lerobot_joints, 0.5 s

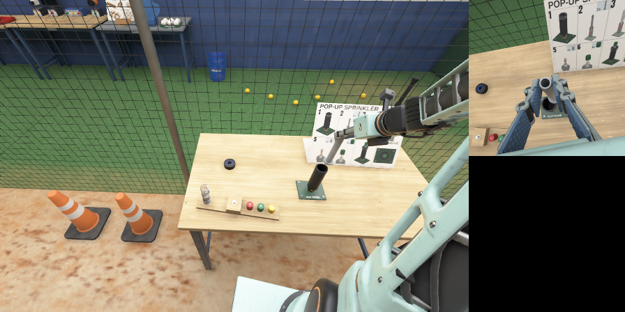R joints 17 14 -7 119 63 28 88, 571 -107 330, 62 17 -77, 27 -96 1, 21. Torso joints 441. Base. Camera -2 152 777, 66 14 -74, 21 -98 0
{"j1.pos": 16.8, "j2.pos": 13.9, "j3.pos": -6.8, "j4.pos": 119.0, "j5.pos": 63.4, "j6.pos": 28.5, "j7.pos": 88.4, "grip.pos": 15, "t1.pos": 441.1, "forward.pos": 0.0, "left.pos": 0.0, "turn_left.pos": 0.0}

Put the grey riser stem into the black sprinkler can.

{"j1.pos": 16.6, "j2.pos": 12.0, "j3.pos": -5.5, "j4.pos": 123.2, "j5.pos": 66.8, "j6.pos": 25.9, "j7.pos": 85.0, "grip.pos": 6, "t1.pos": 441.1, "forward.pos": -0.1, "left.pos": -0.2, "turn_left.pos": 0.0}
